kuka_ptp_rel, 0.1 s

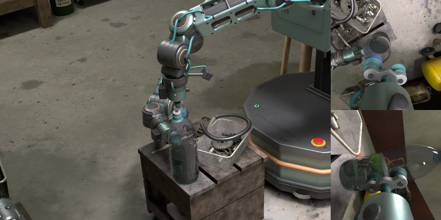R joints 61 11 65 38 -44 -45 4, 649 26 398, 16 99 0, -1 0 100, 0. L joints 115 -7 31 57 44 -51 -60, 670 82 541, 1 1 -100, 68 73 2, 0. Torso joints 248. Camera 1334 1144 1353, -43 -73 -53, -83 55 -9

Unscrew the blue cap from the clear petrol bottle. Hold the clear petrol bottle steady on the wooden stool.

L: PTP_REL {A1 -0.31, A2 0.92, A3 2.63, A4 0.39, A5 3.66, A6 1.71, A7 8.61}
